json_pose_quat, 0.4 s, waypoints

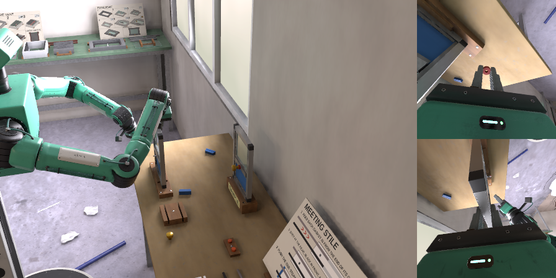R 636 87 300, 0 46 -89, -100 1 0, 19. L 588 275 100, 44 2 -90, -48 85 -22, 17. Base. Camera 388 -1675 1253, 23 84 -50, 96 -27 -1
{"right": {"position": [0.636, 0.087, 0.300], "rotation": [0.168, -0.685, 0.689, 0.166], "gripper": 0.019}, "left": {"position": [0.588, 0.275, 0.100], "rotation": [0.217, -0.269, 0.937, -0.054], "gripper": 0.017}, "base": [0.000, 0.000, 0.000]}

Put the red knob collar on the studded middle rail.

{"right": {"gripper": 0.000}, "left": {"position": [0.565, 0.159, 0.138], "rotation": [0.377, -0.097, 0.920, -0.030], "gripper": 0.000}}
